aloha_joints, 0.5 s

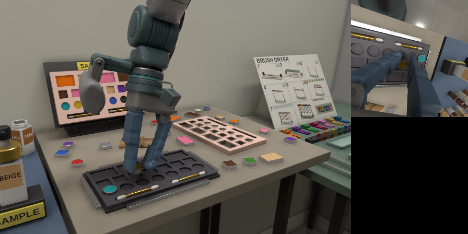R joints 15 19 120 22 51 -2, 448 -37 46, -6 31 -95, 48 84 25, 21. Torso joints 121. Base. Camera 132 315 291, 51 -80 -31, -84 -55 2
[0.261, 0.329, 2.094, 0.380, 0.894, -0.032, 0.23, 0.121, 0.000, 0.000, 0.000]

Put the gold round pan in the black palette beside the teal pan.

[0.194, 0.330, 2.119, 0.396, 0.882, -0.079, 0.19, 0.121, 0.000, 0.000, 0.000]
